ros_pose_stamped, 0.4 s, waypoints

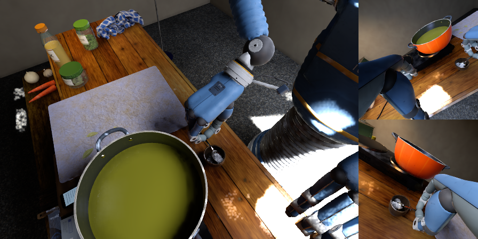R 749 -100 47, 22 5 -97, 98 0 22, 0, tips 29 62 176, 34 84 178, 11 71 105, -18 68 93. L 643 215 189, 0 0 -100, -100 0 0, 154, tips 27 17 196, 37 -167 198, 7 -168 200, -22 -169 194. Camera 958 172 649, -24 -52 -82, -87 50 -6
right_pose: {position: {x: 0.7491, y: -0.0995, z: 0.0475}, orientation: {x: 0.700, y: 0.705, z: 0.097, w: 0.059}}
right_gripper: {position: 0.0000}
right_thumb: {thumb_x: 0.0292, thumb_y: 0.0621, thumb_z: 0.1761}
right_index: {index_x: 0.0336, index_y: 0.0844, index_z: 0.1784}
right_middle: {middle_x: 0.0113, middle_y: 0.0714, middle_z: 0.1047}
right_ring: {ring_x: -0.0184, ring_y: 0.0679, ring_z: 0.0929}
left_pose: {position: {x: 0.6427, y: 0.2151, z: 0.1891}, orientation: {x: 0.707, y: -0.708, z: 0.000, w: 0.001}}
left_gripper: {position: 0.1536}
left_thumb: {thumb_x: 0.0265, thumb_y: 0.0173, thumb_z: 0.1964}
left_index: {index_x: 0.0371, index_y: -0.1671, index_z: 0.1985}
left_middle: {middle_x: 0.0071, middle_y: -0.1677, middle_z: 0.1996}
left_ring: {ring_x: -0.0220, ring_y: -0.1686, ring_z: 0.1937}

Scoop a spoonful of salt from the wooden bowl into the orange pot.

right_pose: {position: {x: 0.7498, y: -0.1071, z: 0.0376}, orientation: {x: 0.702, y: 0.686, z: 0.186, w: -0.043}}
right_thumb: {thumb_x: 0.0294, thumb_y: 0.0649, thumb_z: 0.1751}
right_index: {index_x: 0.0346, index_y: 0.0804, index_z: 0.1765}
right_middle: {middle_x: 0.0113, middle_y: 0.0708, middle_z: 0.1041}
right_ring: {ring_x: -0.0184, ring_y: 0.0682, ring_z: 0.0926}
left_pose: {position: {x: 0.6429, y: 0.2140, z: 0.1892}, orientation: {x: 0.707, y: -0.708, z: 0.000, w: 0.000}}
